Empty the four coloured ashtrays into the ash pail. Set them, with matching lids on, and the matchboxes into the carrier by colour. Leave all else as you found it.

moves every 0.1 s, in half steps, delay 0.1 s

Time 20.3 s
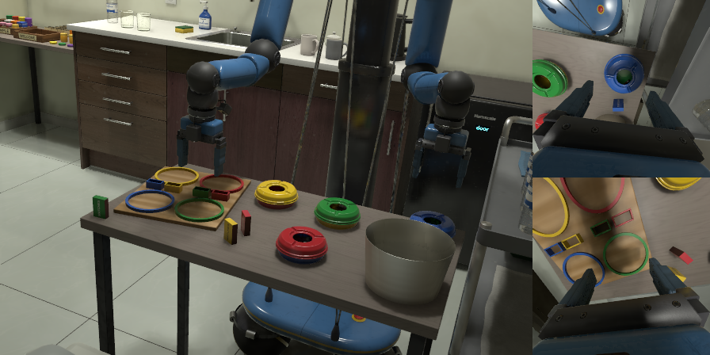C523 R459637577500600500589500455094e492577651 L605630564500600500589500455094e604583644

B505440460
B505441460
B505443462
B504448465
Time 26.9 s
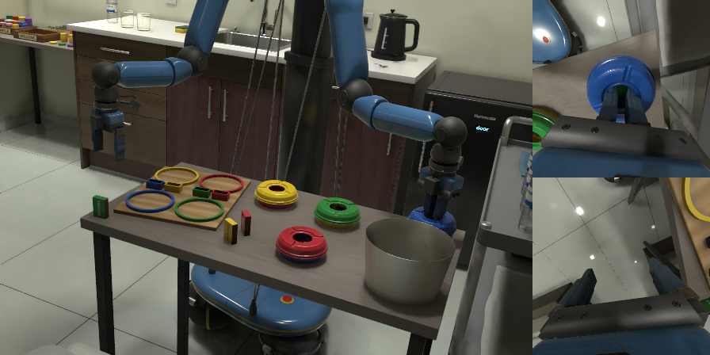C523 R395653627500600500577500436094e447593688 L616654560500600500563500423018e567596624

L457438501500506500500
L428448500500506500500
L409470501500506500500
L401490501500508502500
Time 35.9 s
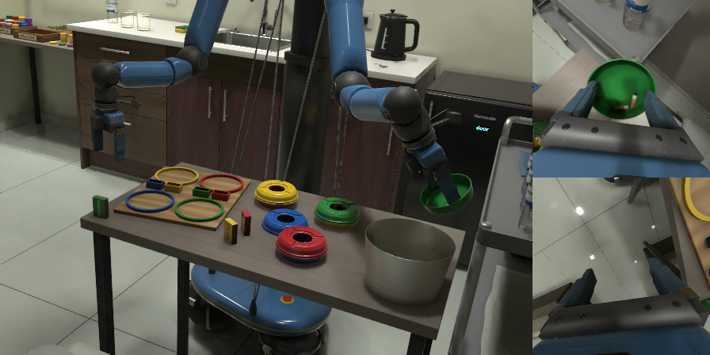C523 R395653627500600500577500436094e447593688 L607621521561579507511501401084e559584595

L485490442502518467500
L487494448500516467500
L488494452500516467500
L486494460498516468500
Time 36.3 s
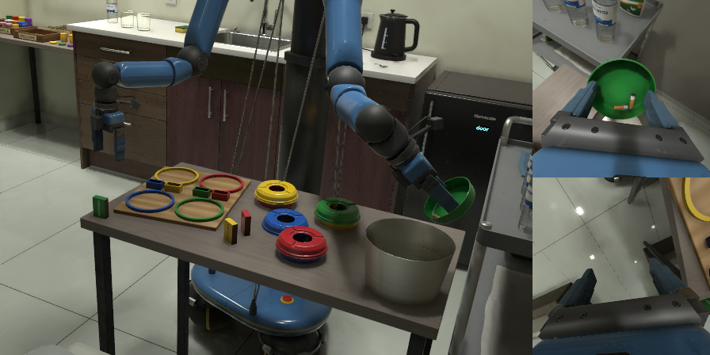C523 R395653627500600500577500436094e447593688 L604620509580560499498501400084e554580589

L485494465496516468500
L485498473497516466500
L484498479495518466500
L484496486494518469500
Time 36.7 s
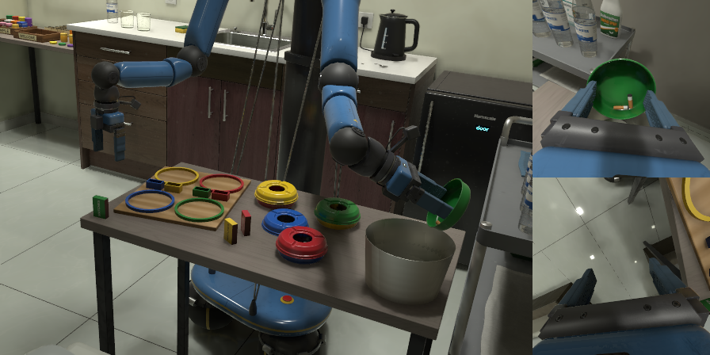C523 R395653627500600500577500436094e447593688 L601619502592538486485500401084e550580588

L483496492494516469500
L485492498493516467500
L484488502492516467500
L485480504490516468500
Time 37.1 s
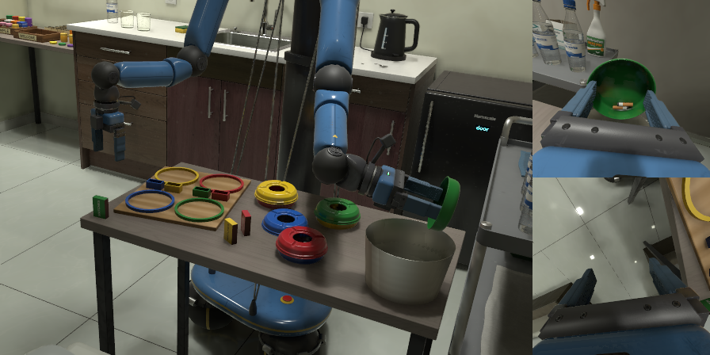C523 R395653627500600500577500436094e447593688 L597617501595513473473500404084e547582592

L485474504490516468500
L485470504490516470500
L486470508488516470500
L486468508486516469500
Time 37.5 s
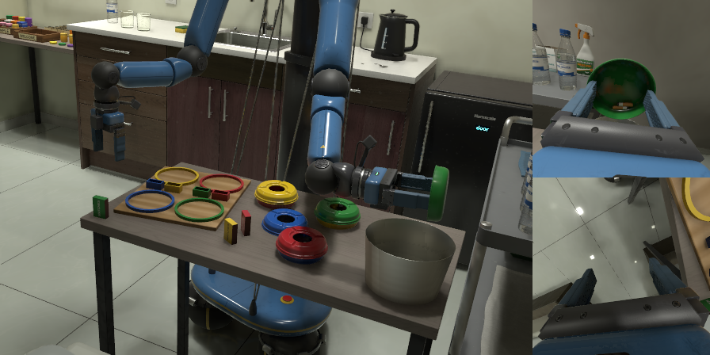C523 R395653627500600500577500436094e447593688 L593611502591488461461500408084e547586598

L487470507486516469500
L488472509486516469500
L486472510484516471500
L488474509482516472500
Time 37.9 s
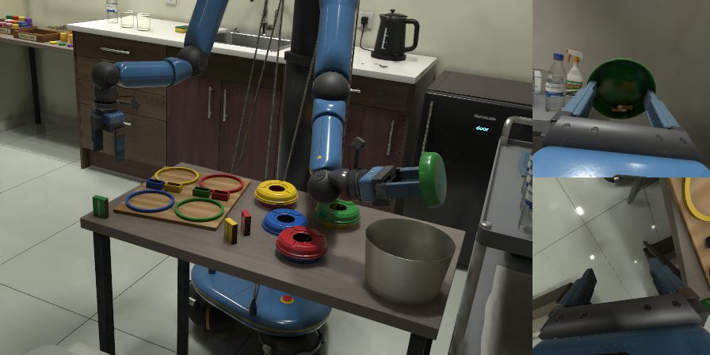C523 R395653627500600500577500436094e447593688 L590605504580462453450500414084e548588601

L490476511482514472500
L492480508486512479500
L496486507490508486500
hold
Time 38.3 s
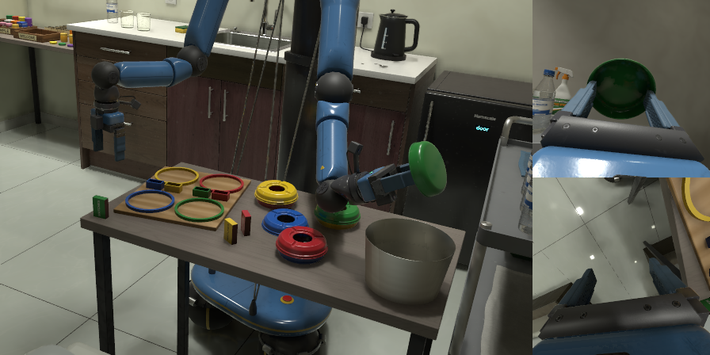C523 R395653627500600500577500436094e447593688 L588601506568445452442500419084e550588600

hold
hold
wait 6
L502504500503500505500
L505510497509500512500
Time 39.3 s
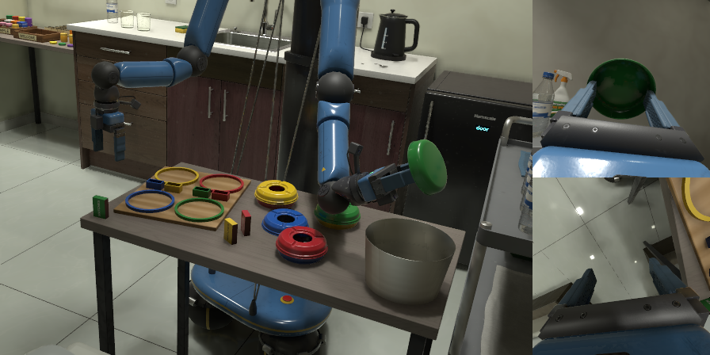C523 R395653627500600500577500436094e447593688 L588601506568445452442500419084e550588601

L511518493515500519500
L513524493519500526500
L511528493521500532500
L509530494521500532500
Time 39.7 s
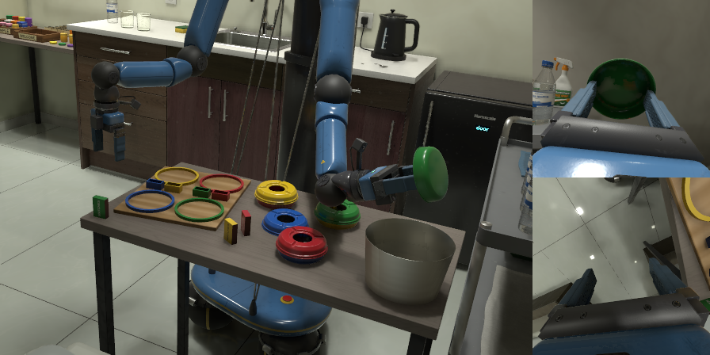C523 R395653627500600500577500436094e447593688 L591606504576464446442500418084e550592609

L501530496522500529500
L494532500522500529500
L487534505523502531500
L480530509521500532500
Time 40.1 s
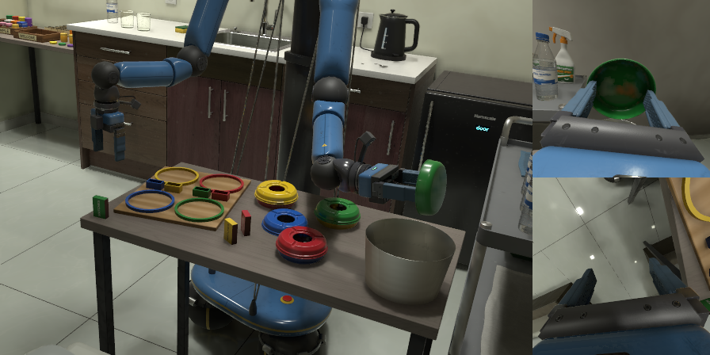C523 R395653627500600500577500436094e447593688 L590613504581492442442500418084e549594615

L471526516520500530500
L464522520522500529500
L457516524522500529500
L447506526522500529500
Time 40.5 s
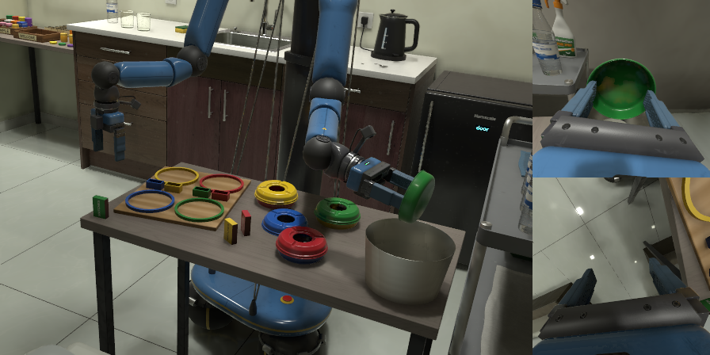C523 R395653627500600500577500436094e447593688 L583618507579521443442500419084e548596620

L438504532523500531500
L429502537523500531500
L422502541522500529500
L414504545522500529500
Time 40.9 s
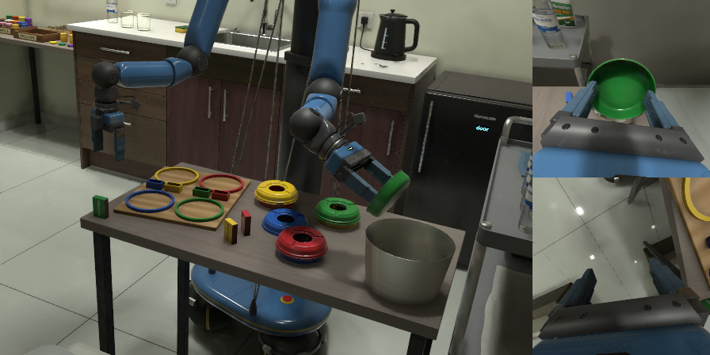C523 R395653627500600500577500436094e447593688 L568619515571548449441500419084e546597622

L408506551523498531500
L404510554522498529500
L402514552520498528500
L402516552520498528500
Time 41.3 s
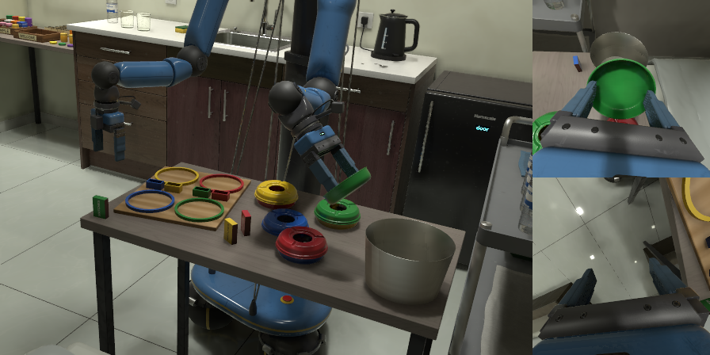C523 R395653627500600500577500436094e447593688 L547621526557571458441500419084e542596623

L400520555519498526500
L400524555519498524500
L402524552517498525500
L404526552516498523500
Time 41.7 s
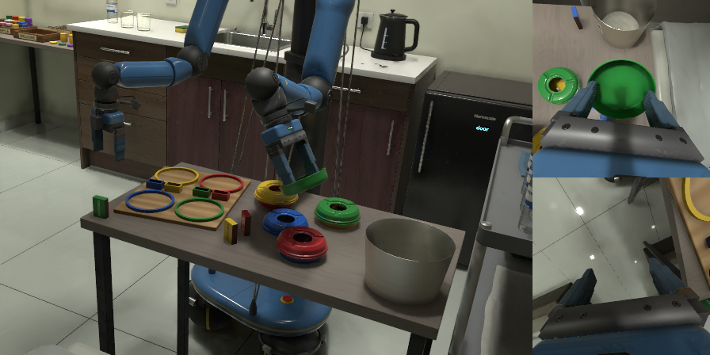C523 R395653627500600500577500436094e447593688 L525626538542586470441500419084e538596623

L404528554516498523500
L402530552516498523500
L401530550516498521500
L404532552515498519500
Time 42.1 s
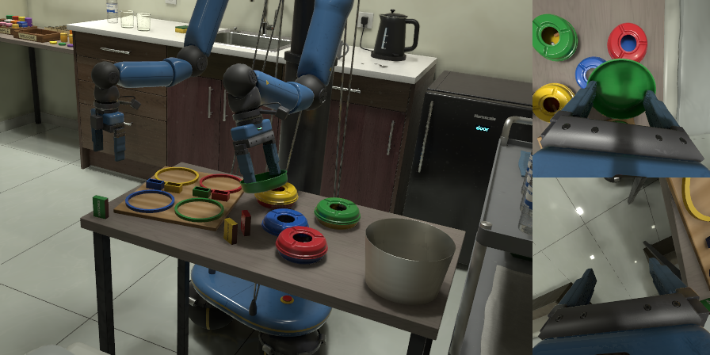C523 R395653627500600500577500436094e447593688 L503632549526595481441500419084e534595623

L404534552515498519500
L405538549514498521500
L409546546513498519500
L416554544513498517500
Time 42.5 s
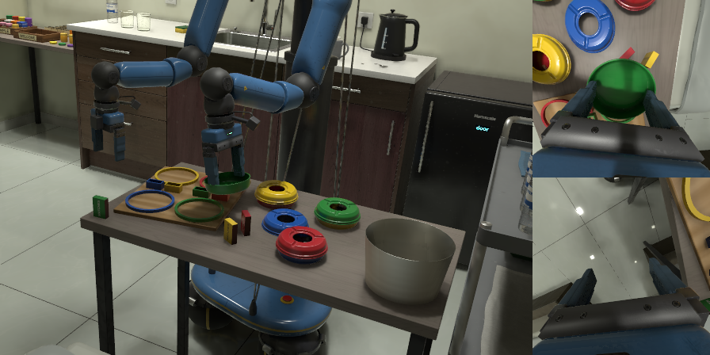C523 R395653627500600500577500436094e447593688 L481640561512599491441500419084e529594622

L436562533513498517500
L459566519510498514500
L482556509504498507500
L497538503
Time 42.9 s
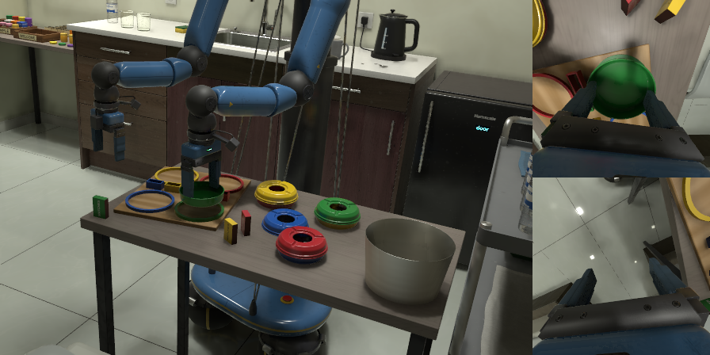C523 R395653627500600500577500436094e447593688 L469654567501600500441500419084e527593622

L502524500
L502514500500500500492
L502508500
hold
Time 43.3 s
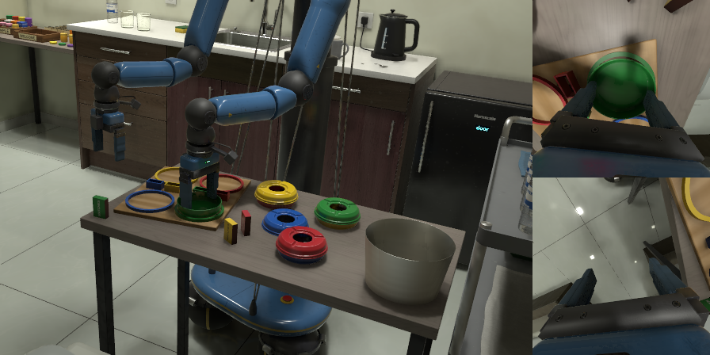C523 R395653627500600500577500436094e447593688 L469659567501600500441500419084e527593622

hold
hold
hold
L500500500
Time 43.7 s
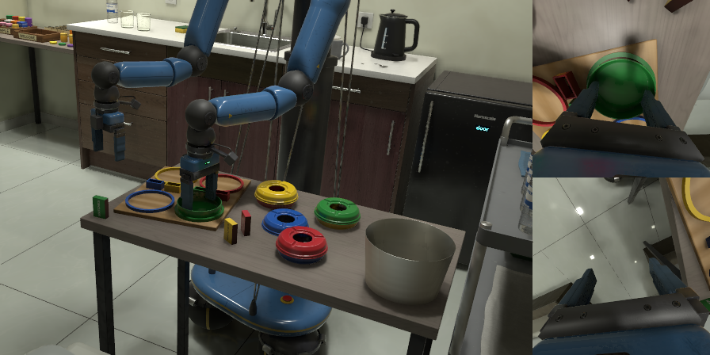C523 R395653627500600500577500436094e447593688 L469659567501600500442500419076e527593622

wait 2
L500492500500500500460
L500484500500500500460
L500476500500500500460
L506470500
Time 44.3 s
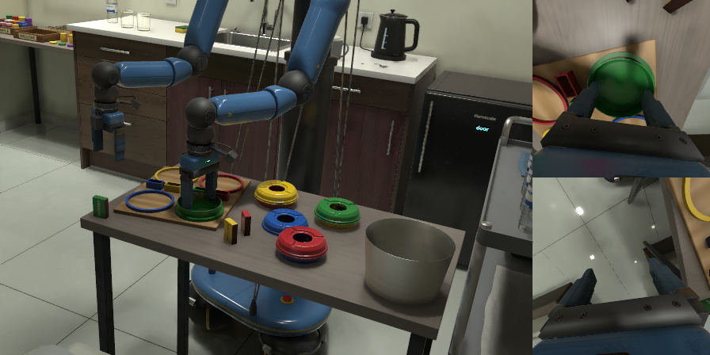C523 R395653627500600500577500436094e447593688 L469657567501600500442500419076e527593622

L527466501500494500500
L550464504500488500460
L575472503500486500460
L592482503500486500472
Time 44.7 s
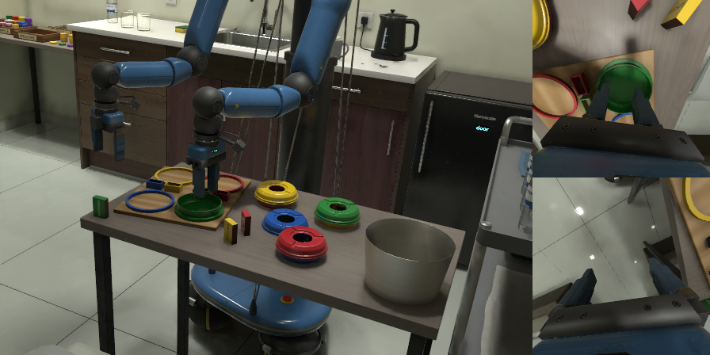C523 R395653627500600500577500436094e447593688 L477649568500600499446500416036e534596626

L600490505500484500500
L602494505500482500500
L600498505500484500500
L599500506501484498500
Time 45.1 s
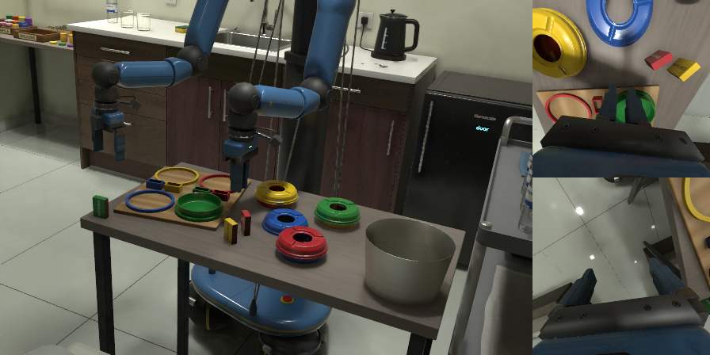C523 R396653627500600500577500436094e447593688 L499647568499600499458499409006e545599635

L600500503501484498500
L600500503500484500500
L600502505500482500500
L600502505500484498500
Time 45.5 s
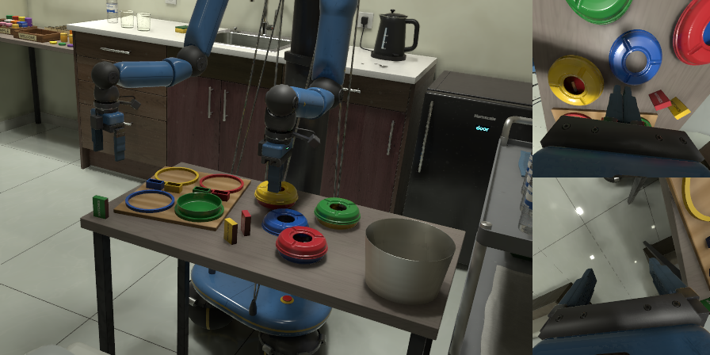C523 R395653627500600500577500436094e447593688 L521647570499600500469500405006e551600644

L600502503500484498500
L600504503500484498500
L600506503500484498500
L594510503500484498500
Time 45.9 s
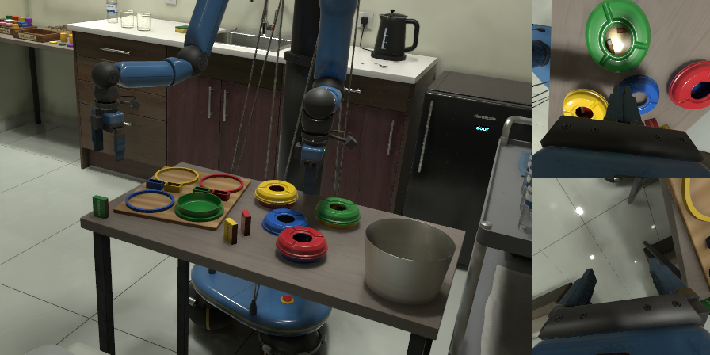C523 R395653627500600500577500436094e447593688 L544648571500600500481500402006e552600650

L571514502500488498500
L546516501500492498500
L521510501
hold
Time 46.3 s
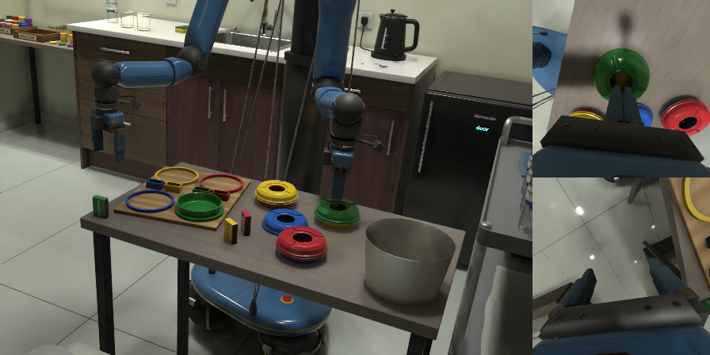C523 R396653627500600500577500436094e447593688 L557650571500600500490500401006e551599651

hold
hold
L501524498
L503546497502498500500
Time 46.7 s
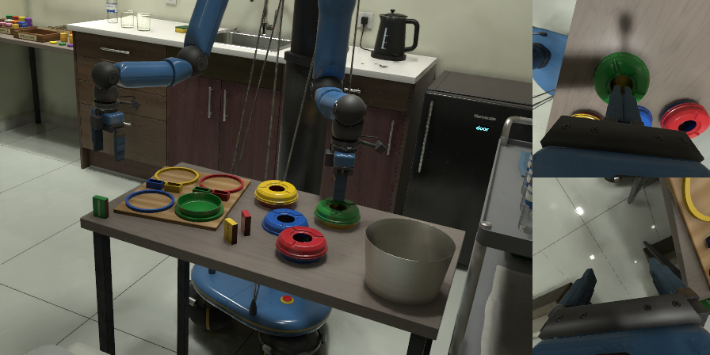C523 R395653627500600500577500436094e447593688 L557651571500600499490499401006e551599651

L502542500
L500528500500500500516
L500516500
hold
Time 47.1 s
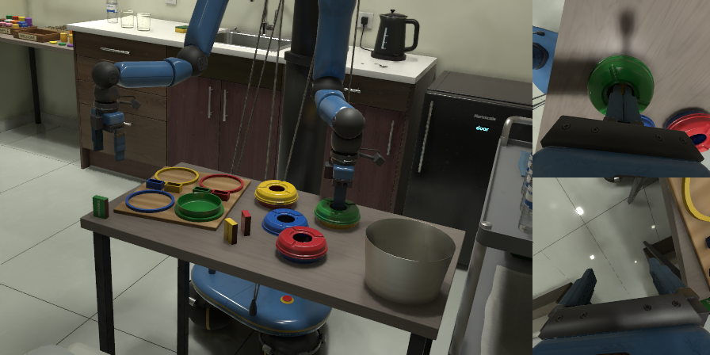C523 R395653627500600500577500436094e447593688 L558660571500600501490501400006e551600650

L500500500
hold
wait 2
L500496500
L500490500
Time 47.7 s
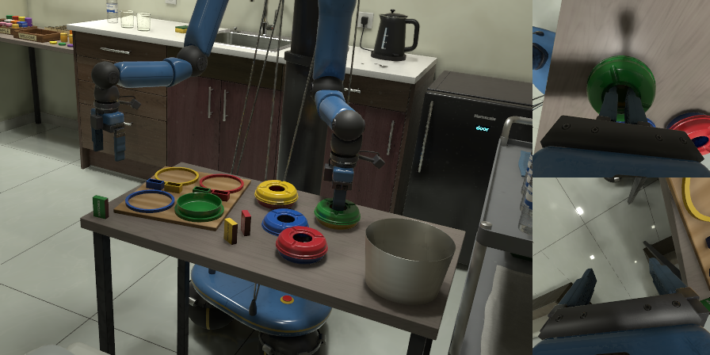C523 R395653627500600500577500436094e447593688 L558660571501600501490501400018e551600650

L500480500
L497470503
L475466508
L450466513
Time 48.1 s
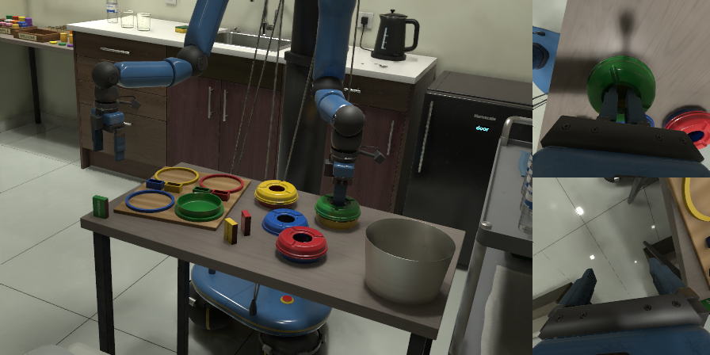C523 R395653627500600500577500436094e447593688 L557655571501600500490500400018e551599651

L424472518
L407482518
L401490517
L398494514
